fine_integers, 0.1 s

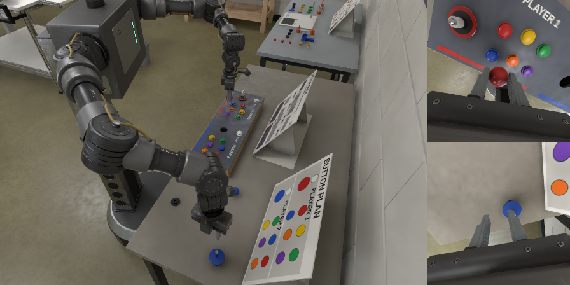R 495 -562 123, 0 0 -100, 92 -39 0, 32. L 521 180 117, 0 0 -100, -5 -100 0, 33. Base. Camera 540 -949 907, -7 71 -70, 100 8 -1
49539,-56250,12255,-26157,-17336,8,3231,52061,18006,11696,31398,-792,-21,3334,0,0,0

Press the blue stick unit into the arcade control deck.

50937,-59552,11355,-26208,-17363,15,3231,52078,18026,11683,31397,-791,-33,2343,-2,0,-2
